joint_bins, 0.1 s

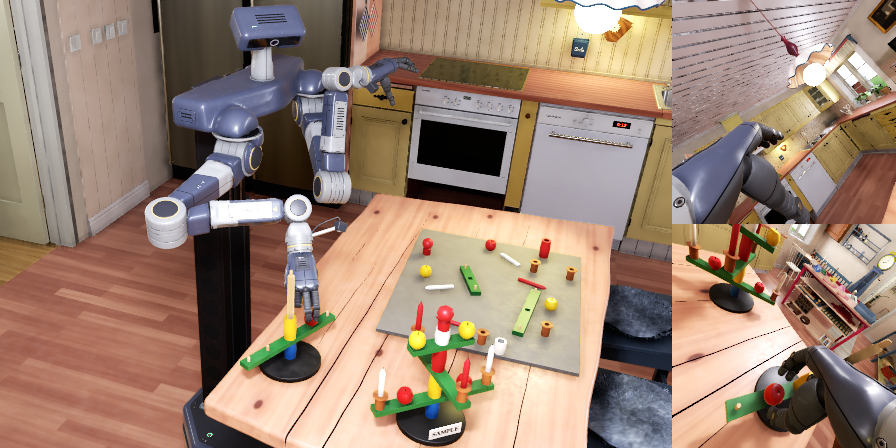R joints 88 76 -99 122 36 -90 97, 392 -395 120, 8 4 -100, 50 -86 0, 47, tips 15 16 124, 24 78 126, 7 78 125, -10 41 65, -21 39 59. L joints -49 66 9 131 -104 -81 -14, 338 299 479, 38 66 -64, -32 -55 -77, 96, tips 15 12 123, 21 -106 124, 4 -106 125, -13 -107 122, -28 -104 102. Torso joints 697. Base. Camera 984 -1628 1063, -35 81 -46, 91 42 4

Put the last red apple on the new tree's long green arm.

117 128 132 122 130 128 126 126 128 128 128 128 128 128 128 128 128 128 128 128 128 128 128 128 128 128 128 128 128 128 255 128 128 128 128 128 128 128 128 128 128 128 128 128 128 128 128 128 128 128
